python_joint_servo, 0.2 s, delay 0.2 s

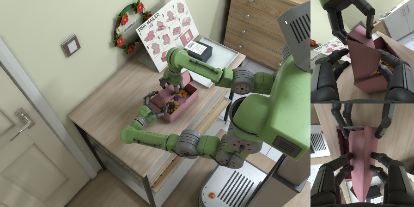R joints -28 2 78 38 47 -138 80, 537 22 166, 18 0 -98, 98 -3 18, 39, tips 19 -28 146, 18 27 146, -18 26 146, -18 -31 146. L joints 18 7 53 18 128 -128 -5, 551 93 131, 7 -99 -8, -80 -1 -61, 65, tips 19 41 146, 18 -41 147, -18 -41 147, -18 40 147. Torso joints 704. Base. Camera -13 676 1265, 41 -40 -82, -77 -64 -8
right.servo_j([-0.492, 0.033, 1.353, 0.658, 0.818, -2.403, 1.401])
right.gripper.move(0.039)
right.move_thumb(0.019, -0.028, 0.146)
right.move_index(0.018, 0.027, 0.146)
right.move_middle(-0.018, 0.026, 0.146)
right.move_ring(-0.018, -0.031, 0.146)
left.servo_j([0.309, 0.123, 0.927, 0.312, 2.238, -2.235, -0.087])
left.gripper.move(0.065)
left.move_thumb(0.019, 0.041, 0.146)
left.move_index(0.018, -0.041, 0.147)
left.move_middle(-0.018, -0.041, 0.147)
left.move_ring(-0.018, 0.040, 0.147)
torso.move(0.704)
base.move(0.000, 0.000, 0.000)

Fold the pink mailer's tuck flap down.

right.servo_j([-0.526, -0.064, 1.343, 0.810, 0.659, -2.301, 1.386])
right.gripper.move(0.021)
right.move_thumb(0.019, -0.024, 0.145)
right.move_index(0.018, 0.021, 0.145)
right.move_middle(-0.018, 0.019, 0.144)
right.move_ring(-0.018, -0.028, 0.146)
left.servo_j([0.311, 0.136, 0.904, 0.306, 2.239, -2.241, -0.110])
left.gripper.move(0.064)
left.move_thumb(0.018, 0.040, 0.146)
left.move_index(0.018, -0.040, 0.147)
left.move_middle(-0.018, -0.042, 0.147)
left.move_ring(-0.018, 0.055, 0.145)
